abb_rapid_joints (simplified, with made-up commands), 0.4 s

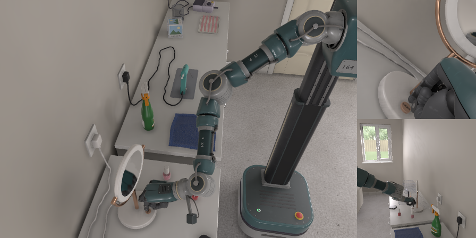R joints 35 55 -56 61 5 -75 112, 506 -623 44, 3 -41 -91, 9 -91 41, 0, tips 21 44 80, 17 47 124, 6 44 75, -10 40 66, -22 39 60. Torso joints 815. Camera 939 -454 932, -69 -10 -71, -15 99 0
MoveAbsJ [34.9,54.6,-56.5,60.5,5.2,-74.6,111.7], v10, fine, tool0;
g_MoveTo 0.0;
Set_thumb [21.1,44.5,80.2];
Set_index [17.3,46.9,124.2];
Set_middle [5.8,43.7,74.8];
Set_ring [-9.9,40.1,66.3];
Set_little [-22.1,38.9,60.1];
Set_torso [815.2];

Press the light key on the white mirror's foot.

MoveAbsJ [34.3,53.9,-56.5,59.2,4.6,-73.6,112.5], v30, fine, tool0;
Set_thumb [21.8,44.9,80.7];
Set_index [17.0,47.6,124.8];
Set_middle [5.8,43.7,74.7];
Set_ring [-10.0,40.1,65.9];
Set_little [-22.4,38.9,60.3];
